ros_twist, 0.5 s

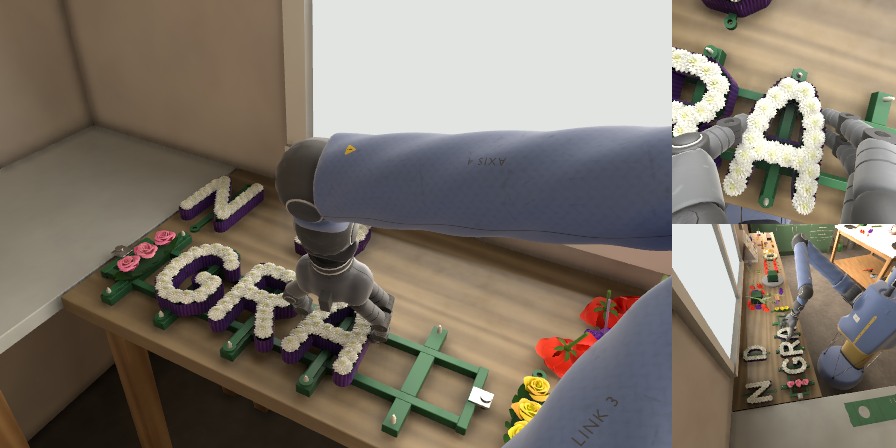R 689 -213 49, 35 -2 -94, -10 -100 -1, 92, tips 0 -56 176, 15 58 178, -15 61 178. Base. Camera 59 -315 683, 80 14 -58, 19 -98 2

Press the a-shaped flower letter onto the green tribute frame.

twist: {linear: {x: 0.000, y: 0.000, z: -0.010}, angular: {x: 0.00, y: -0.01, z: 0.00}}
gripper: {position: 0.078}
thumb: {thumb_x: 0.000, thumb_y: 0.000, thumb_z: 0.000}
index: {index_x: 0.000, index_y: 0.000, index_z: 0.000}
middle: {middle_x: 0.000, middle_y: 0.000, middle_z: 0.000}
cmd_vel: {linear: {x: 0.000, y: 0.000}, angular: {z: 0.000}}
